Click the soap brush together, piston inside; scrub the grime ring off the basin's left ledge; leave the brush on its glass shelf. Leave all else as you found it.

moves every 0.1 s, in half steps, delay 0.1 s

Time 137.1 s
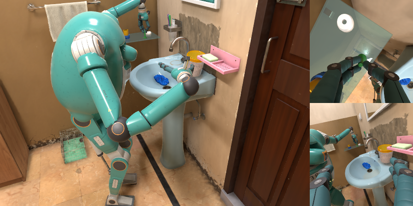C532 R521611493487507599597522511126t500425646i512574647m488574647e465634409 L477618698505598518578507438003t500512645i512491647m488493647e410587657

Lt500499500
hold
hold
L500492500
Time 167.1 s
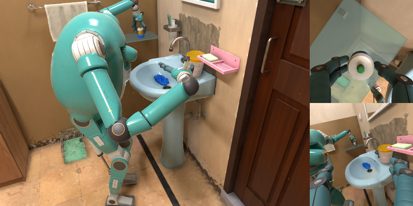C532 R521611493487507599597522511126t500425646i512574647m488574647e465635409 L468621705514597521581501442056t500537646i512464647m488465646e399585654

L496458491
L493446487m500496500
L493438481
L495432472
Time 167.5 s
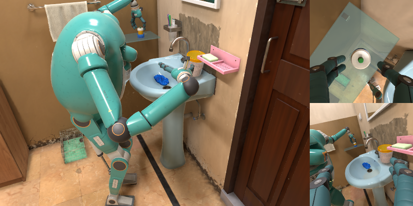C532 R521611493487507599597522511126t500425646i512574647m488574647e465635409 L467612703514597522581501442074t500546646i512455647m488455647e399583654

L499426463
L499426461e502470501
L500440467e500464500
L501460477e495464497
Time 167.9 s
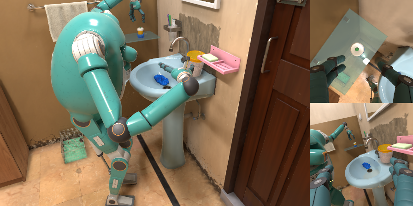C532 R521611493487507599597522511126t500425646i512574647m488574647e465635409 L466596695514597522581502442074t500546646i512455647m488455647e399578654

L500480490e495476497
L500494498
hold
hold
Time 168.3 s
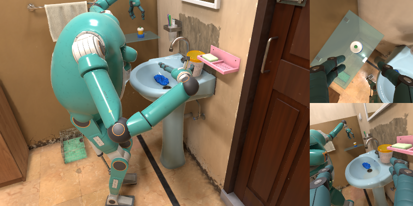C532 R521611493487507599597522511126t500425646i512574647m488574647e465635409 L466593693514597522581502442074t500546646i512455647m488455647e398573654

hold
hold
hold
hold
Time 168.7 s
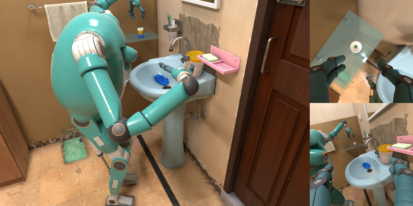C532 R521611493487507599597522511126t500425646i512574647m488574647e465635409 L467593693514597522581502442074t500546646i512455647m488455647e398573654

hold
hold
hold
hold
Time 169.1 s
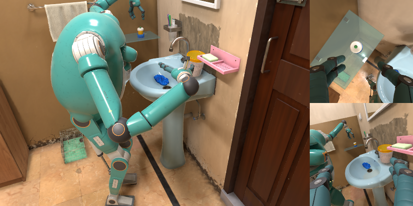C532 R521611493487507599597522511126t500425646i512574647m488574647e465635409 L467593693514597522581502442074t500546646i512455647m488455647e399573654

hold
hold
hold
hold
